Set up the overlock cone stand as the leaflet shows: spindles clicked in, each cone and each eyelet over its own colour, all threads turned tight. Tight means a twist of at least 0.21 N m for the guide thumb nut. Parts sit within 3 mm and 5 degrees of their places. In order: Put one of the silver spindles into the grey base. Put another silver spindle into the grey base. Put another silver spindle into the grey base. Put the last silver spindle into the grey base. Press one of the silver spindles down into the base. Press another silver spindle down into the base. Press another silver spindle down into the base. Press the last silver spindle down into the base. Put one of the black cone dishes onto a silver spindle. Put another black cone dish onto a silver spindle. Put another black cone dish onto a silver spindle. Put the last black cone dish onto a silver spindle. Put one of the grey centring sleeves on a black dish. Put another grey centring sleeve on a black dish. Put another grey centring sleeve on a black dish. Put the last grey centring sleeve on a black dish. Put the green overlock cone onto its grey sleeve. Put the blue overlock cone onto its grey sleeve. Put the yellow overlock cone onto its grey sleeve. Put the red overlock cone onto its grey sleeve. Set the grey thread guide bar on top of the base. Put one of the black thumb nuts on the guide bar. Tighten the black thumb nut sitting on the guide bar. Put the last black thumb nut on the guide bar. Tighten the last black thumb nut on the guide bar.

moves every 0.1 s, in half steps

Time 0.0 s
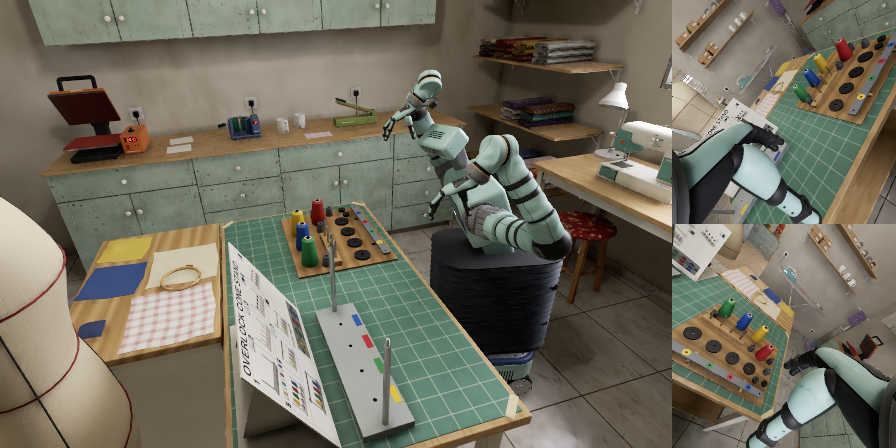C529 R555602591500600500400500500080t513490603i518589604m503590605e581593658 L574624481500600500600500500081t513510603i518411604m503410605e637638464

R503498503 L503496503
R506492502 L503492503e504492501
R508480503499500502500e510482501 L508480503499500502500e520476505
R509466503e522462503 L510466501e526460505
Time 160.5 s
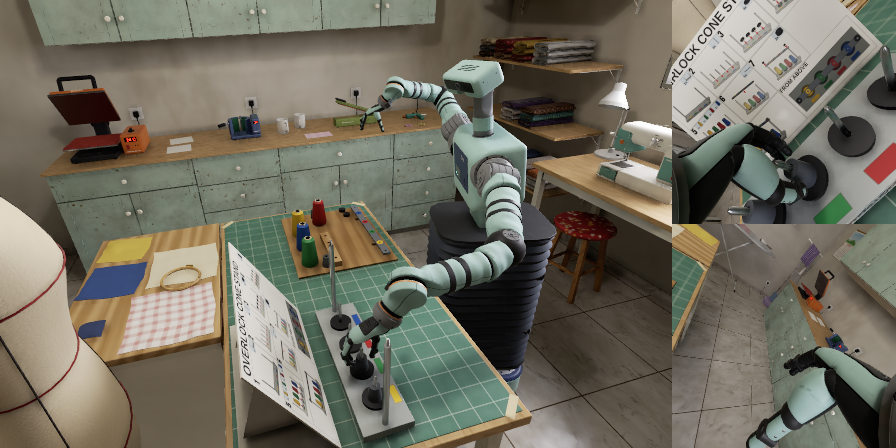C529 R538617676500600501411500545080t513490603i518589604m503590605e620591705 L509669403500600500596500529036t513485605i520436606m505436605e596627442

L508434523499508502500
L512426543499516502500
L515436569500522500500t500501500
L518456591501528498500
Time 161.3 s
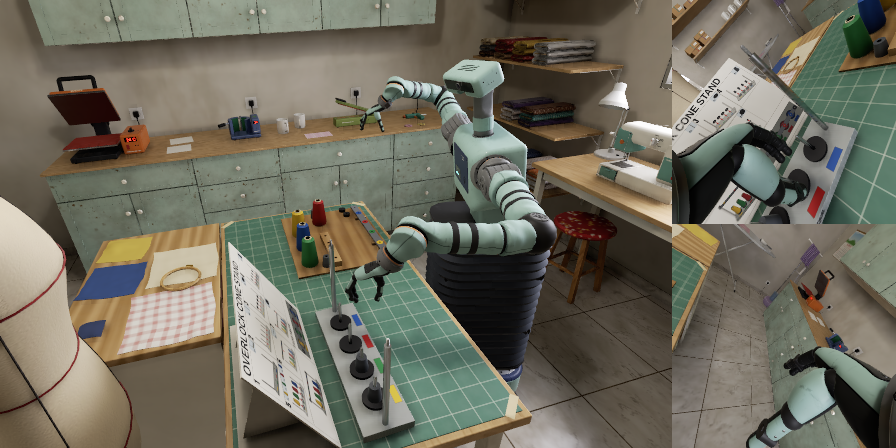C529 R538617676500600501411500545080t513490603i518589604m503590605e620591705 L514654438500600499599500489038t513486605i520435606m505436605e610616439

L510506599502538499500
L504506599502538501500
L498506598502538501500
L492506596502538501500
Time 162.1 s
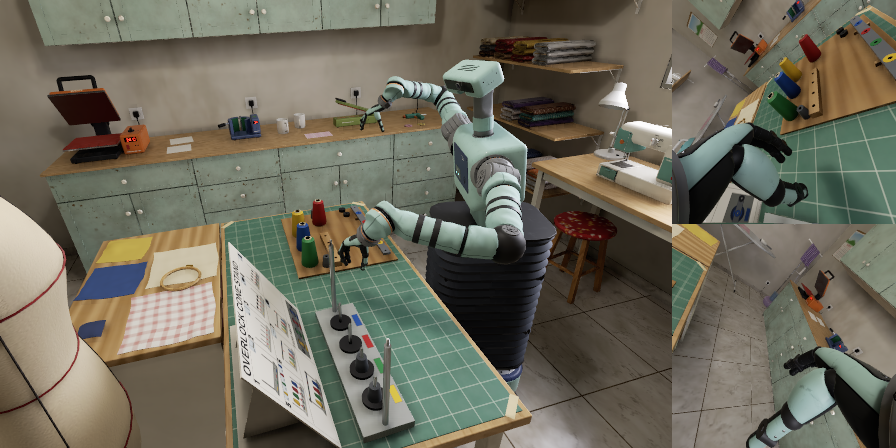C529 R538617676500600501411500545080t513490603i518589604m503590605e620591705 L508659479500600500578500437038t513486605i520435606m505436605e596624442

L460506592500536500500
L453506592500538500500
L451508592502536501500
L451512592502534501500
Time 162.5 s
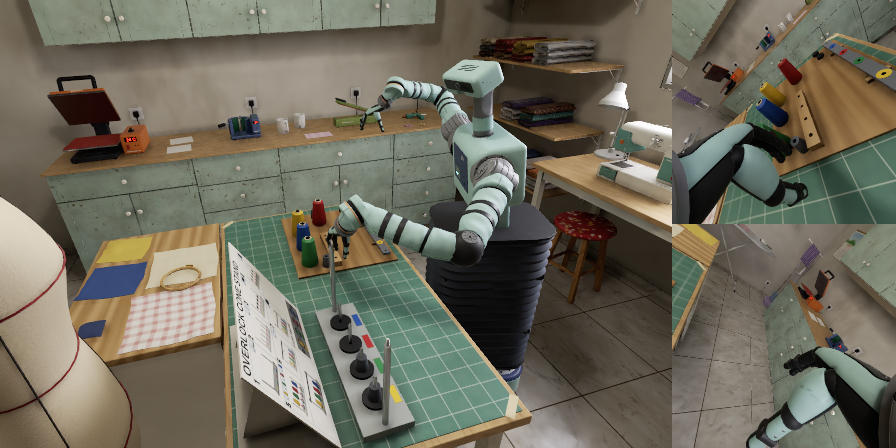C529 R538617677500600501411500545080t513490603i518589604m503590605e620591705 L496661499500600500558500418038t513486605i520435606m505436605e576632452

L453516588499530502500
L457522581499526502500
L470526558501518502500
L484526533501510502500
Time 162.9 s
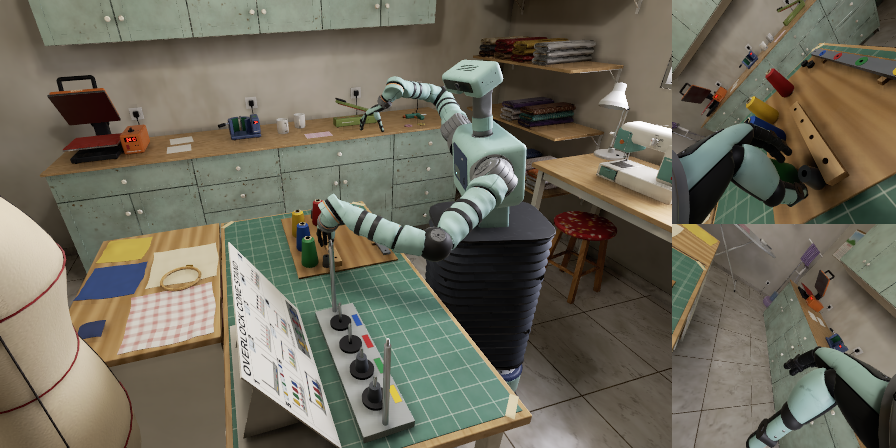C529 R537617677500600500411500545080t513490603i518589604m503590605e620591705 L487667514500600500542500409038t513486605i520435606m505435605e562637466

L494514513
hold
L503498497500500500500
hold
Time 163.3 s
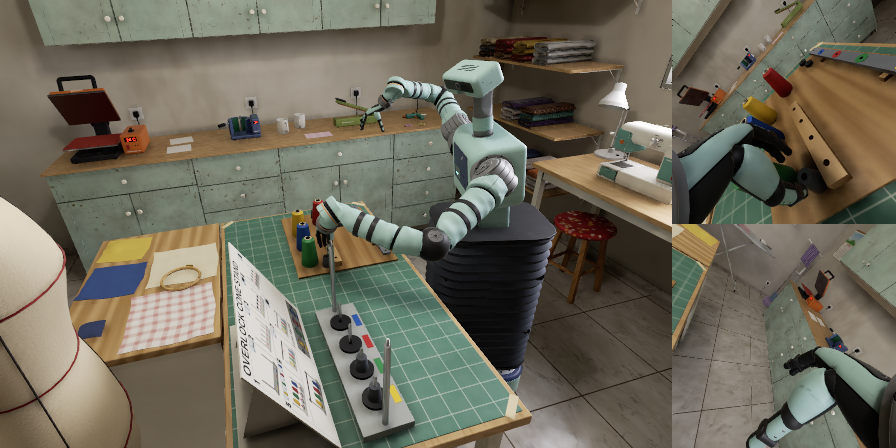C529 R538617677500600500411500545080t513490603i518589604m503590605e620591705 L487668515500600500541500409038t513486605i520435606m505435605e561639468

L502498501
hold
hold
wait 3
L501498496
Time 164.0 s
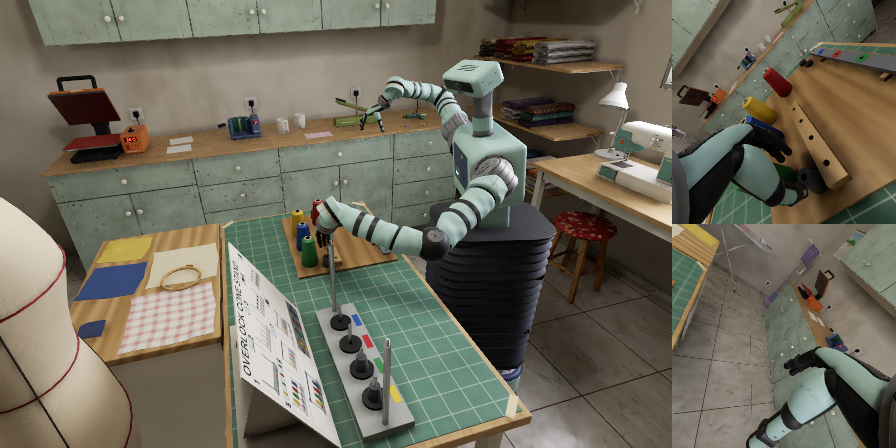C529 R538617677500600500411500545080t513490603i518589604m503590605e620591705 L487668515500600500541500409038t513486605i520435606m505435605e561639468

hold
hold
hold
L503510497
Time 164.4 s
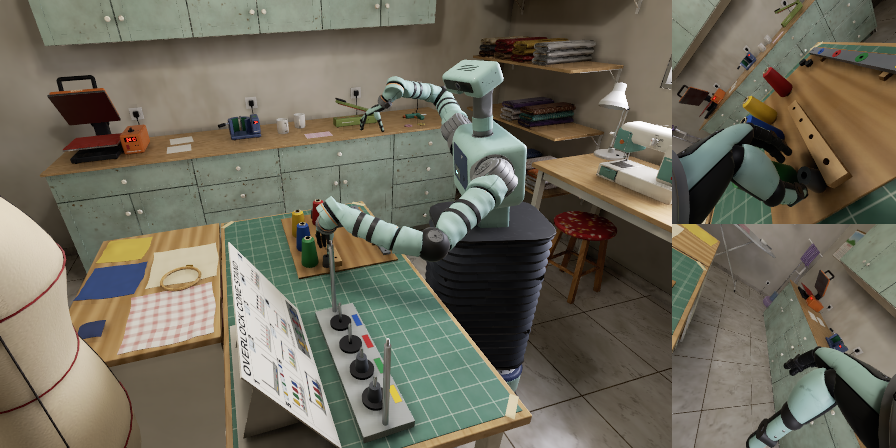C529 R538617677500600500411500545080t513490603i518589604m503590605e620591705 L487669515500600500541500409038t513486605i520435606m505435605e561639468

L504524495
L503532497
L501534498
L502526499
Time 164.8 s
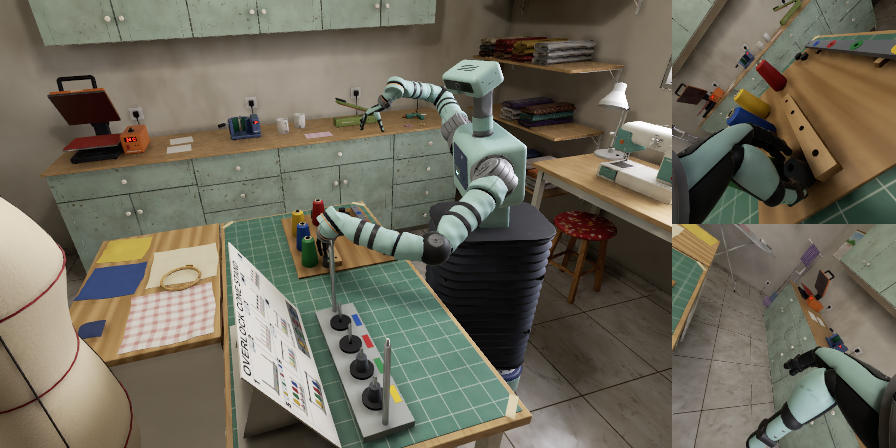C529 R538617677500600500411500545080t513490603i518589604m503590605e620591705 L487676514500600500541500409038t513486605i520435606m505435605e562642468

L502516499
hold
hold
Lt500497500i500504500m500503500
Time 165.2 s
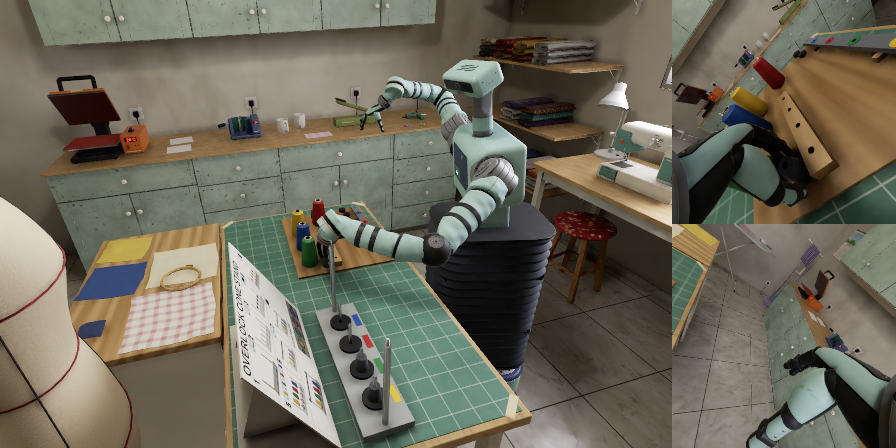C529 R538617677500600500411500545080t513490603i518589604m503590605e620591705 L487678514500600500541500409038t513486605i520435606m505436605e562643469

Lt500491500i500510500m500509500
Lt500498500i500503500m500502500
Lt500493499i499504499m500503499
Lt500497500i500505500m500504500
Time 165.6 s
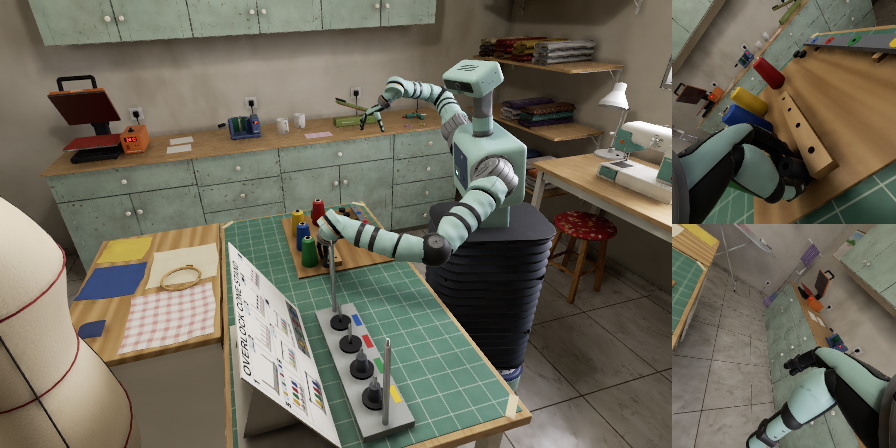C529 R538617677500600500411500545080t513490603i518589604m503590605e620591705 L487678514500600500541500409026t513479604i520442605m505441605e562643469

Lt500496500i500506500
Lt500499500i500502500m500504500
Lt500497499i500502499m500500499
Lt501493498i499504499m500501499
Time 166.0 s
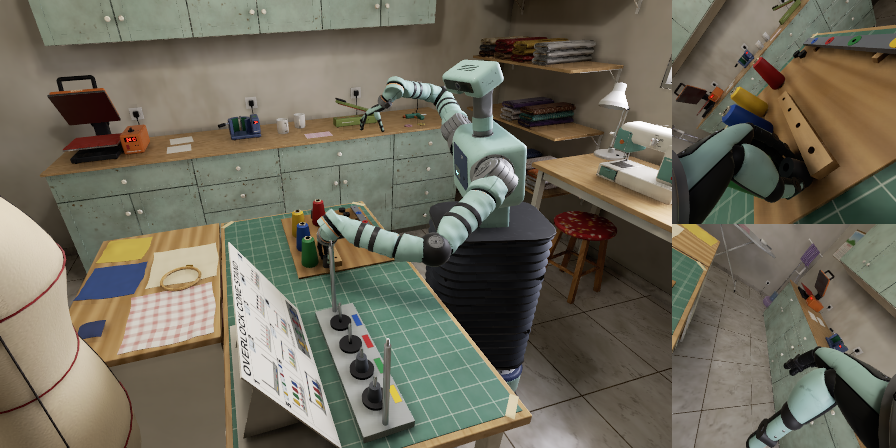C529 R538617677500600500411500545080t513490603i518589604m503590605e620591705 L487678514500600500541500409022t513479604i520444606m505444605e562643469

Lt501489497i499506498m500503498
Li499507498
Lt501490498m500504499
hold
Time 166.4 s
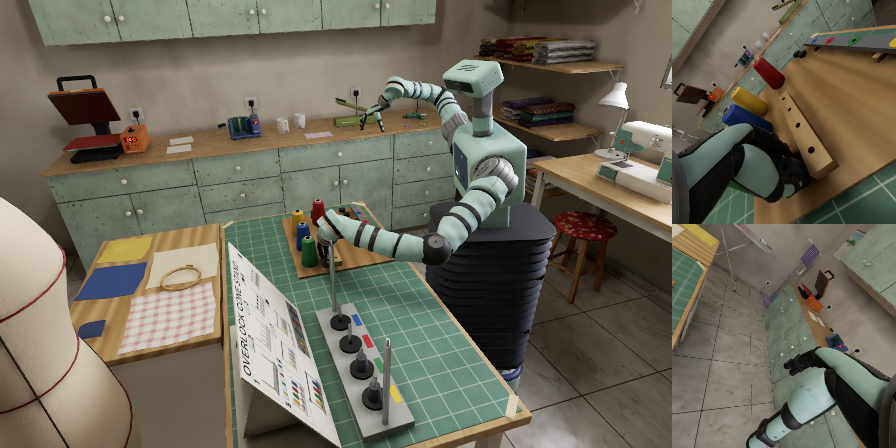C529 R538617677500600500411500545080t513490603i518589604m503590605e620591705 L487678514500600500541500409019t513477604i520445605m505445604e562643469

hold
hold
L503478497t501492498m500502499
L507458492500496500500t501494499i499505499e500488492
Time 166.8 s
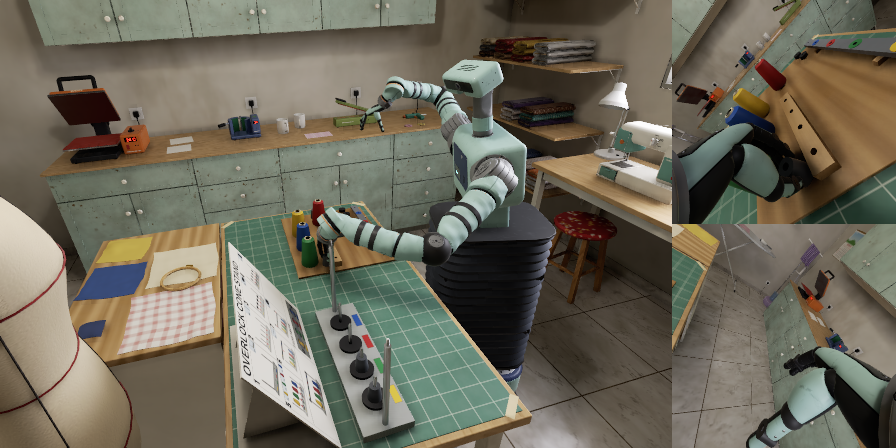C529 R538617677500600500411500545080t513490603i518589604m503590605e620591705 L487676514500600500541500409019t513477604i520445605m505445605e562643468

L519444472500488500500
L531436451500482500500m500502500
L541444433500474500500t501492498
L547456420500468500500t501490497i499506498m500502499
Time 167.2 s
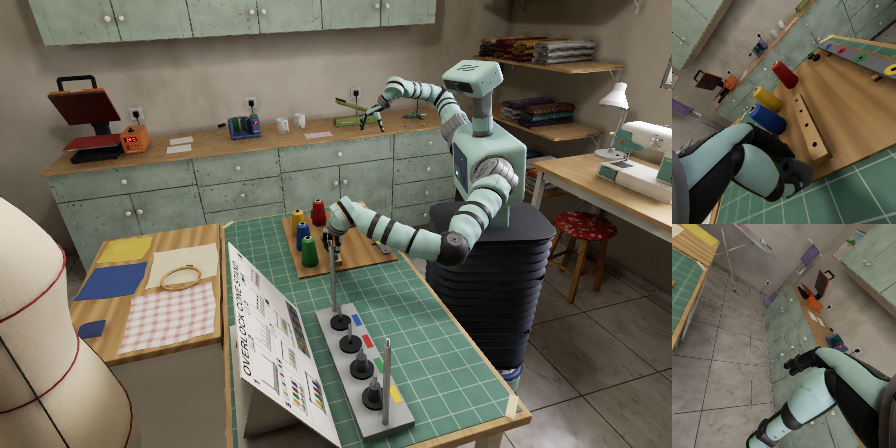C529 R538617677500600500411500545080t513490603i518589604m503590605e620591705 L493665505500600499554500416020t513478604i520445606m505445605e570637458

L550466417502466501500t501489497i499507498m500503499
L547474420500466500500
L544480423501466498500t501490498
L541484425501464498500
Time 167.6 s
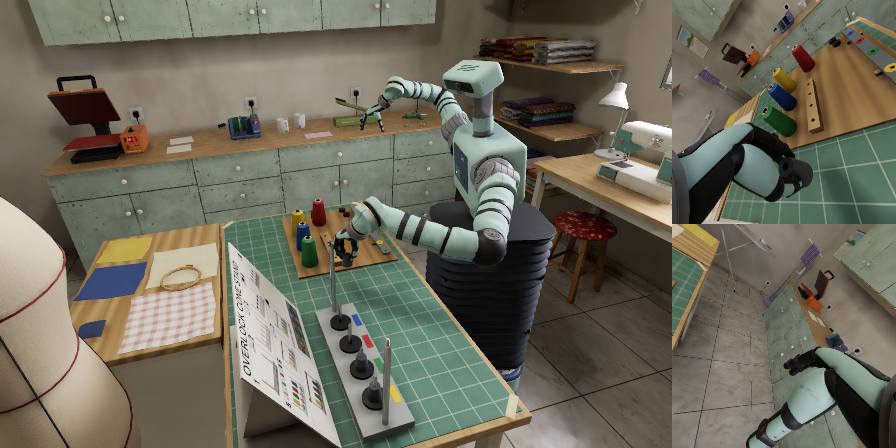C529 R538617677500600500411500545080t513490603i518589604m503590605e620591705 L504658485499600500576501436019t513477604i520445605m506445605e587628446

L538484424500464500500e568462468
L534484422500466500500
L528484421501466498500
L522482419501464498500
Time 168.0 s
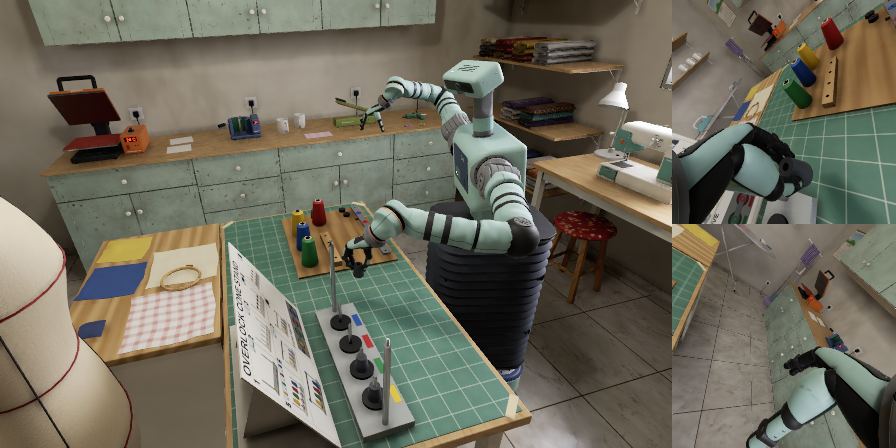C529 R538617676500600500411500545080t513490603i518589604m503590605e620591705 L511655467500600501591501458019t513477604i520445605m506445605e602619440

L516482419498464499500
L508482419498464499500
L496482415500466500500
L487482412500466500500
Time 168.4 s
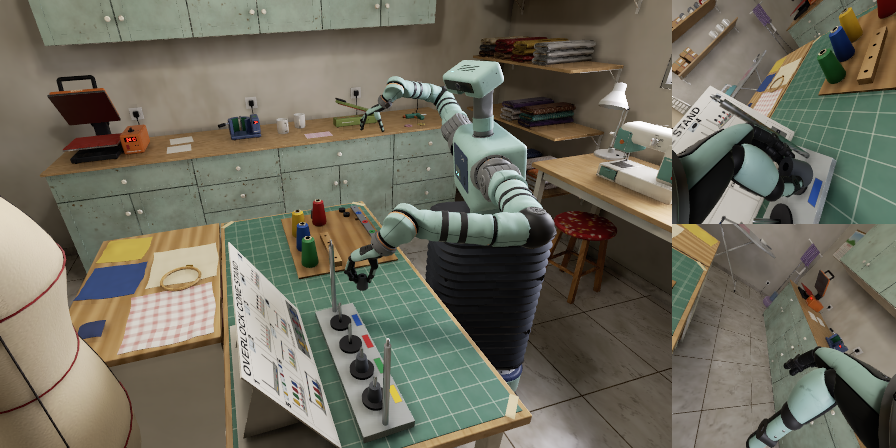C529 R538617677500600500411500545080t513490603i518589604m503590605e620591705 L512652449500600501599501484019t513477604i520445605m506445605e608612439

L477482410498464499500
L467484409498464499500e467506505
L464492412498468501500
L467504421498474501500
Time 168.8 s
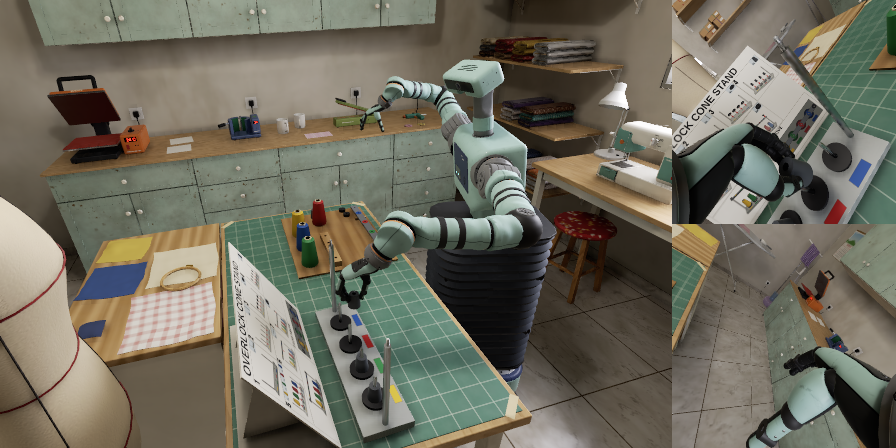C529 R538617676500600501411500545080t513490603i518589604m503590605e620591705 L506650431500600501600500507019t513477604i520445605m506445605e602613440

L479514446498482499500
L488518471498490499500
L495512488498496501500
hold
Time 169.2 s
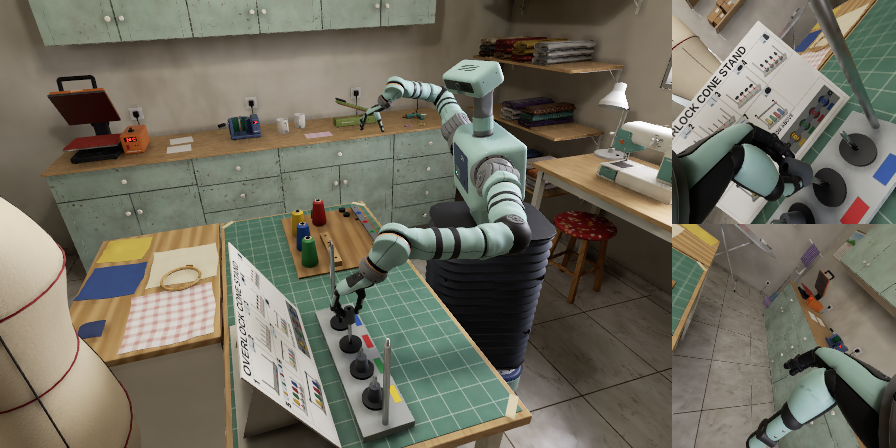C529 R538617676500600501411500545080t513490603i518589604m503590605e620591705 L503654422500600500599500516019t513477604i520445605m506445605e597617441

hold
hold
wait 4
L503496503
hold
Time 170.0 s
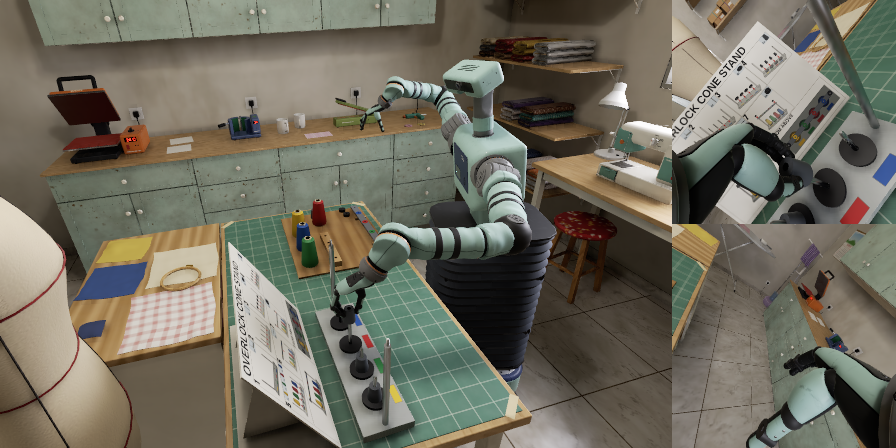C529 R538617676500600501411500545080t513490603i518589604m503590605e620591705 L503654423500600500599500516019t513477604i520445605m506445605e597617441

L503494503
hold
hold
hold
L502506499
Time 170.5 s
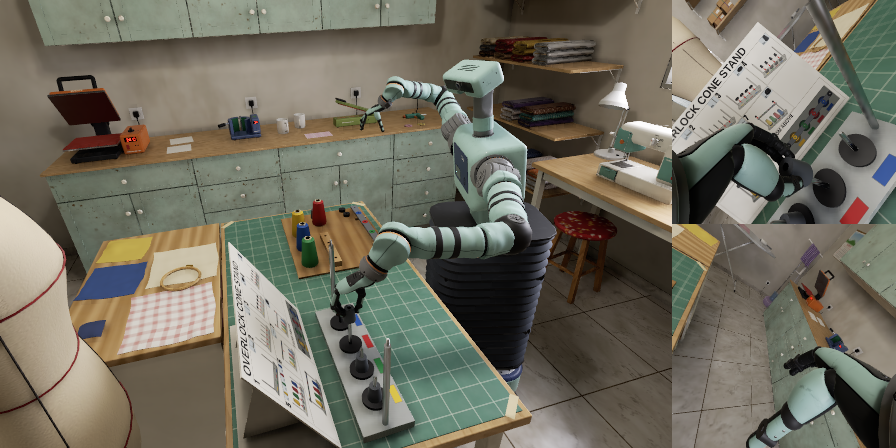C529 R538617676500600501411500545080t513490603i518589604m503590605e620591705 L503654423500600500599500516019t513477604i520445605m506445605e598617441

L503514497499500498500
L502518499
L502522501
L502534501
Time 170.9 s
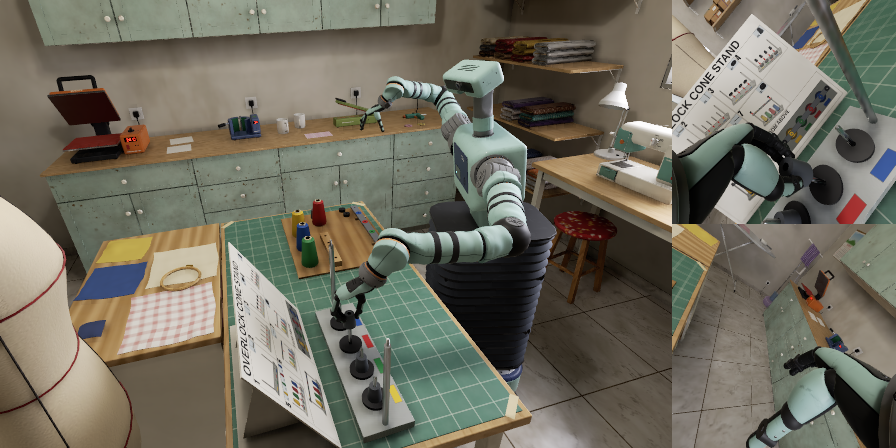C529 R538617676500600501411500545080t513490603i518589604m503590605e620591705 L503658422501600499599499516019t513477604i520445605m506445605e597619441

L504544501
L504548501
L502546501
L502534501
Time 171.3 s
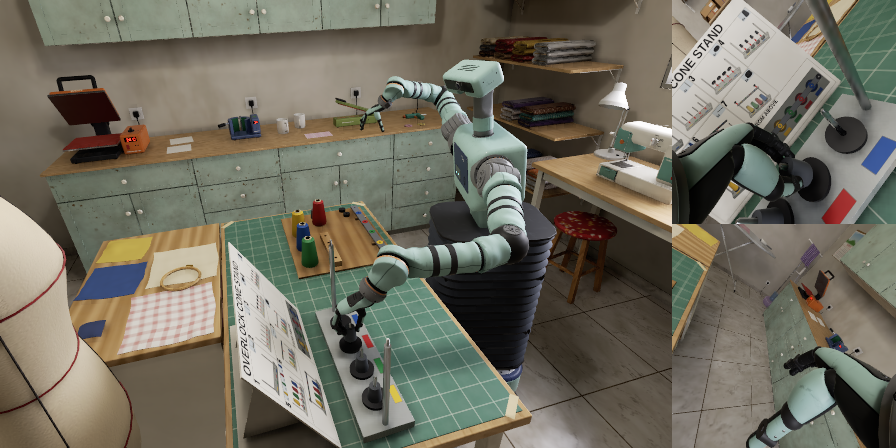C529 R538617676500600501411500545080t513490603i518589604m503590605e620591705 L503669422501600499599499516019t513477604i520445605m506445605e597625442

L502518501t502494498i499504499m500502499
L502504501t501498500i500501500m500501500
Lt500501500i500499500m500499500
Lt499501500i500499500m500498500
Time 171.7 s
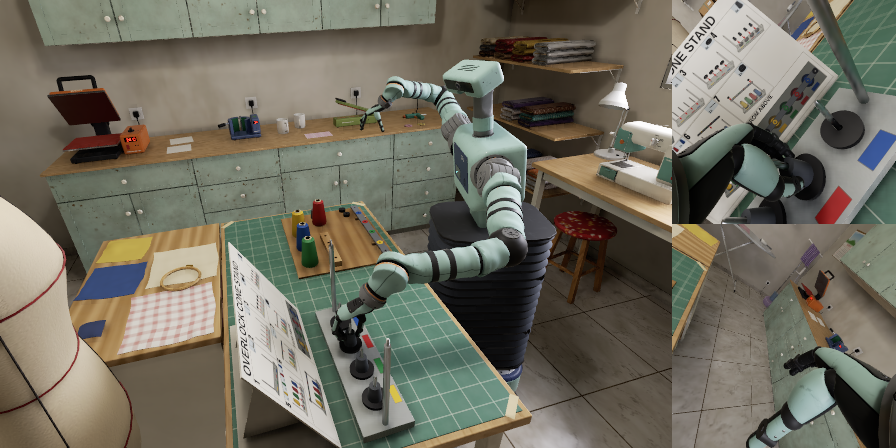C529 R538617676500600501411500545080t513490603i518589604m503590605e620591705 L503672422501600499599499516021t513478605i520444606m506445605e597626442

Lt499501500i500498500m500498500
Lt500502500i500498500m500497500
Lt500505500i500494500m500494500
Lt500506500i500494500m500494500
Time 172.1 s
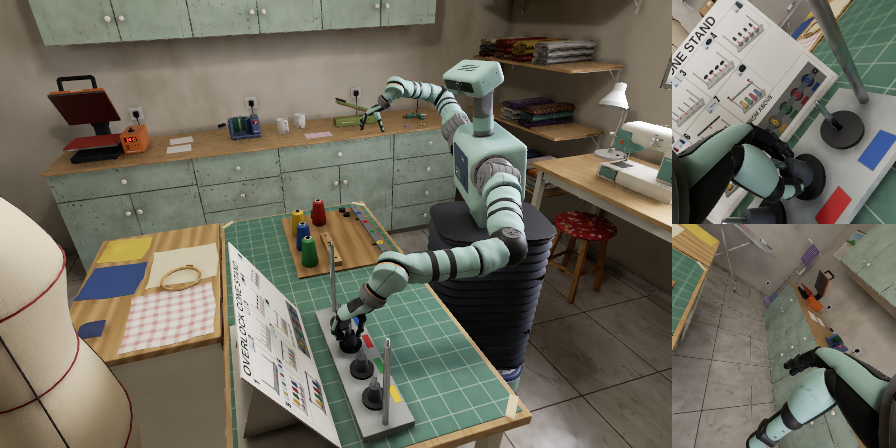C529 R538617676500600501411500545080t513490603i518589604m503590605e620591705 L503672422501600499599499516027t513480605i520441606m506441605e597626442

hold
hold
hold
hold
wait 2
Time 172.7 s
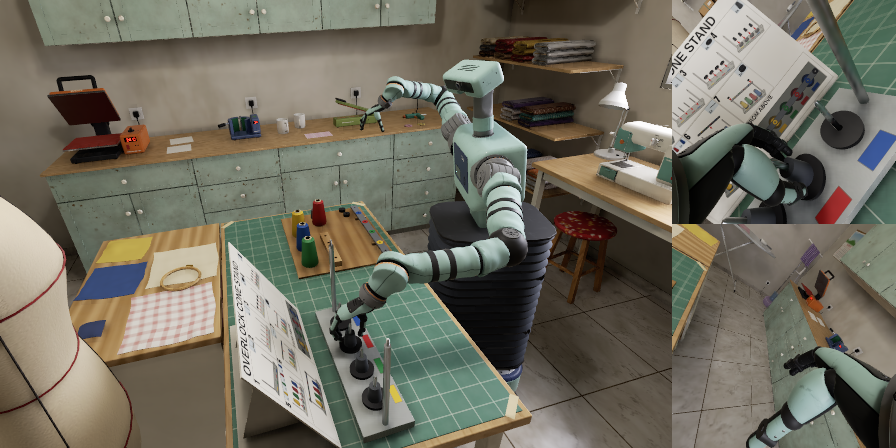C529 R538617676500600501411500545080t513490603i518589604m503590605e620591705 L503672422501600499599499516036t513485605i520436606m506437605e597626442

L503476503501500502500
L503460503
L504468501e500500500
Le499520504
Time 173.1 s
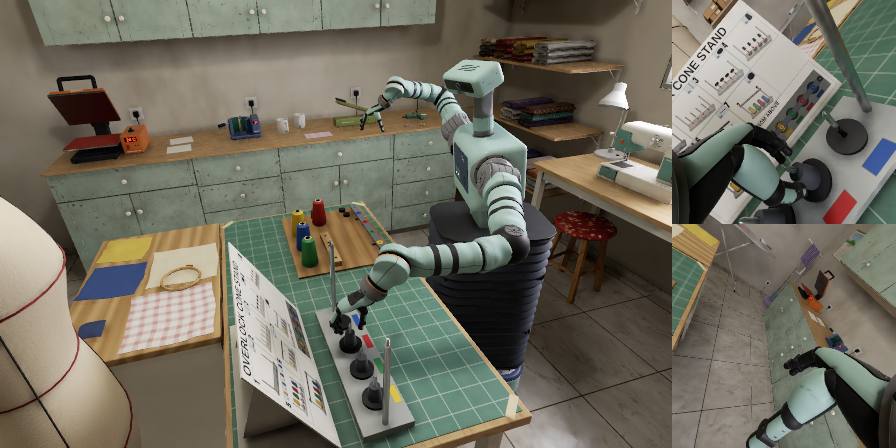C529 R538617677500600500411500545080t513490603i518589604m503590605e620591705 L503666423500600500599500516036t513485605i520436606m506437605e598625441

L503488505t500501500i500499500m500498501e497522503
L507454517500502500500e505490497
L516422536500504500500m500499500e519458491
L528418559500504500500e533446489
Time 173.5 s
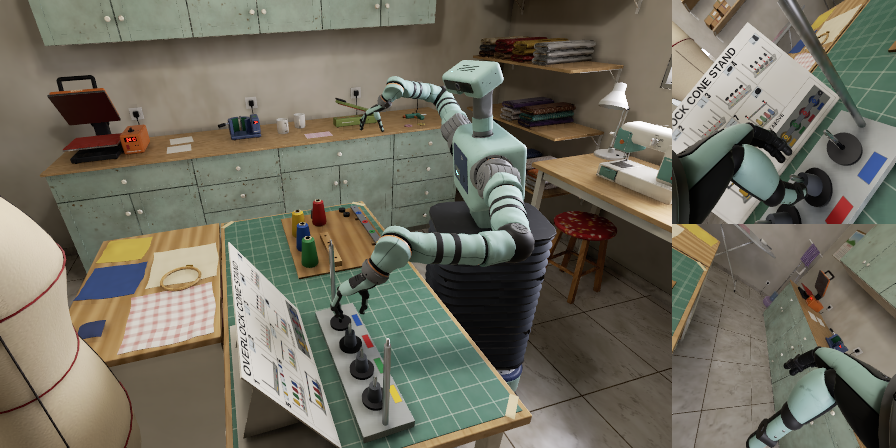C529 R537617676500600501411500545080t513490603i518589604m503590605e620591705 L504658426500600500599500515038t513486605i520435606m506435606e600622441

L535436577500506500500
L537456591500506500500
L535472598502506499500
L525478604502508499500
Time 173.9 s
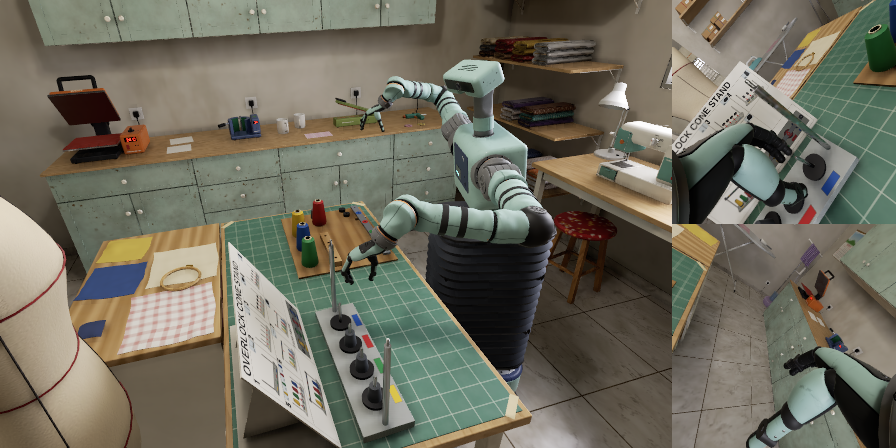C529 R538617677500600501411500545080t513490603i518589604m503590605e620591705 L511648445499600499599501511038t513486605i520435606m506436605e607611439

L514480607502510501500
L503482607502510501500e474466509
L497482606502508499500e462482509
L494480605502508499500e450516508
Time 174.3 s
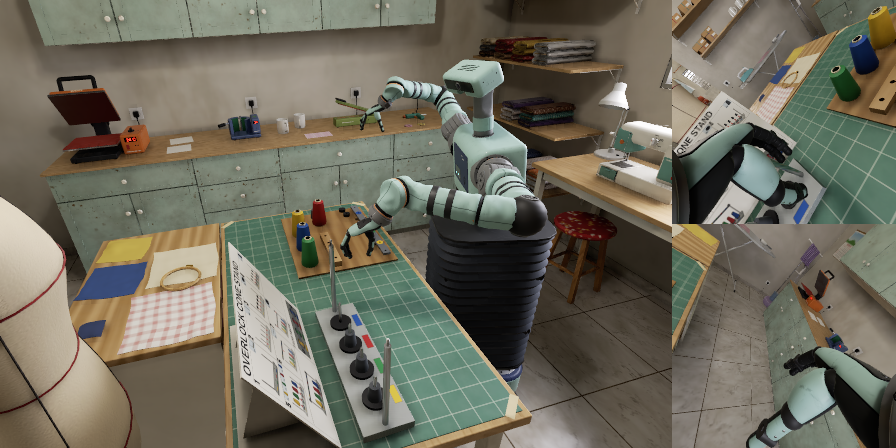C529 R538617677500600501411500545080t513490603i518589604m503590605e620591705 L511644472500600499600500504038t513486605i520435606m506436605e603605441

L487480605502510501500
L483482606502510501500
L481480605500510500500
L479480604500510500500
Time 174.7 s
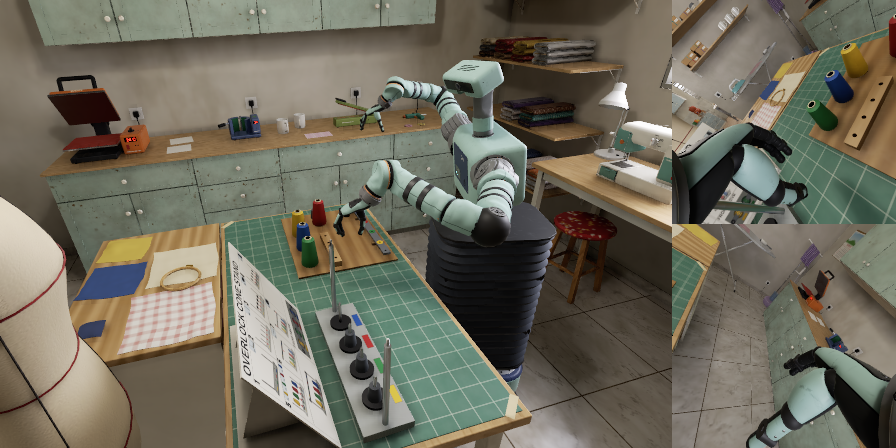C529 R538617676500600501411500545080t513490603i518589604m503590605e620591705 L506640494500600499600500496038t513486605i520435606m506436605e586614445

L477480604502510501500
L477480604502510501500
L475480603502510501500
L474480601502510501500e420512570
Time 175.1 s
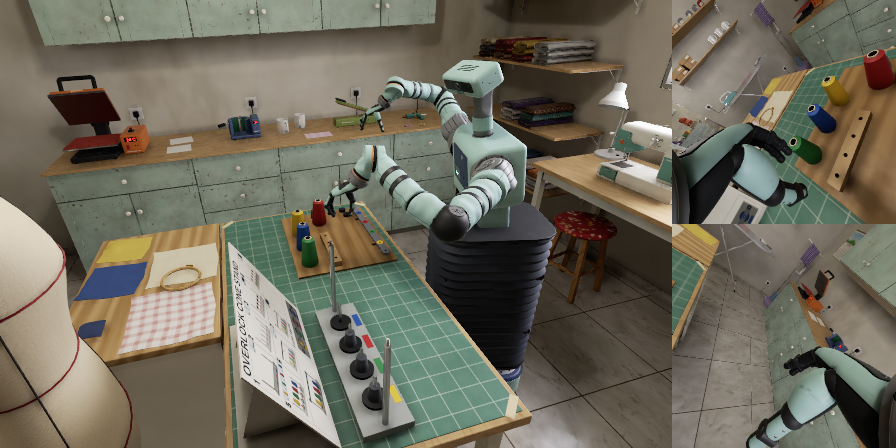C529 R538617677500600501411500545080t513490603i518589604m503590605e620591705 L501637515500600500599500490038t513486605i520435606m506436605e567617456

L474482599501510502500e428510574
L472484600499510502500e433504578
L472484600500510500500e437500583
L472484600502508501500
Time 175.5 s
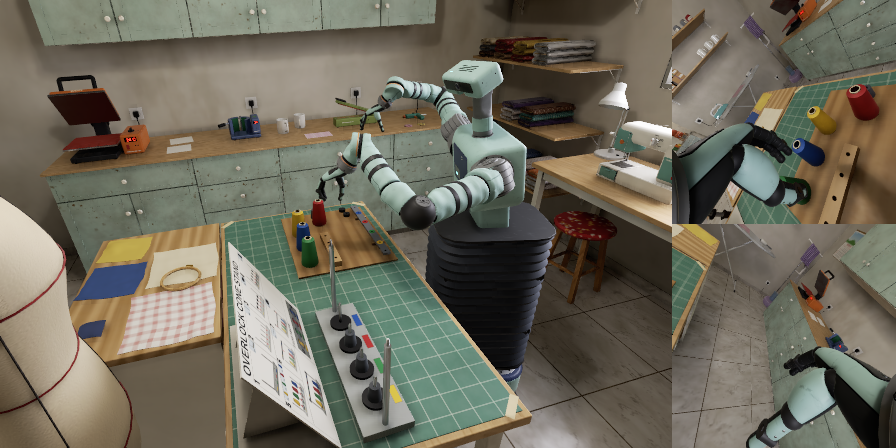C529 R538617677500600501411500545080t513490603i518589604m503590605e620591705 L492633540501600499598499482038t513486605i520435606m506436605e551617473

L472488600501508502500
L472492598501510502500
L471496598502508501500
L471502598502508501500
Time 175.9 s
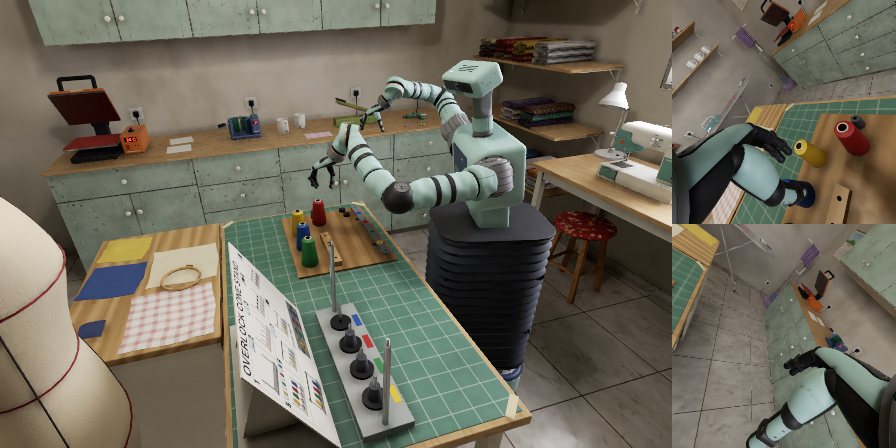C529 R538617677500600500411500545080t513490603i518589604m503590605e620591705 L485632562501600499597499476038t513486605i520435606m506436605e541616493

L471510598501508502500
L471520596501508502500
L472528592504508501500
L474540586504508501500
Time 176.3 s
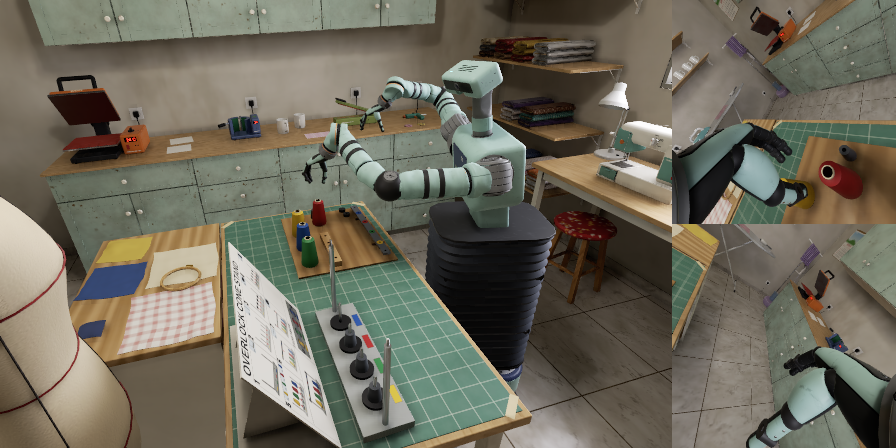C529 R538617677500600500411500545080t513490603i518589604m503590605e620591705 L479637582501600499595499470038t513486605i520435606m506436605e538616514

L474554578501506502500
L478568566501504502500
L482580553503504503500
L487590536503504503500e514532544
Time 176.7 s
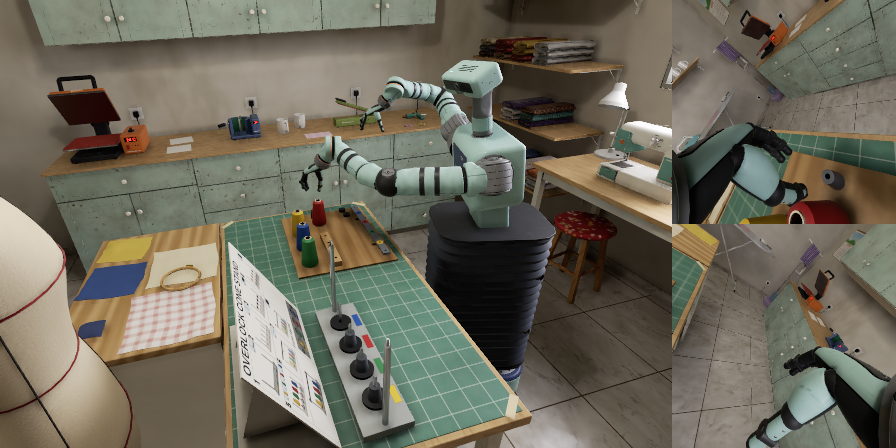C529 R538617677500600500411500545080t513490603i518589604m503590605e620591705 L473654599500600499594500466038t513486605i520435606m506436605e540620531

L492592520e513532533
L496574507502502501500
L500550500
L501522496
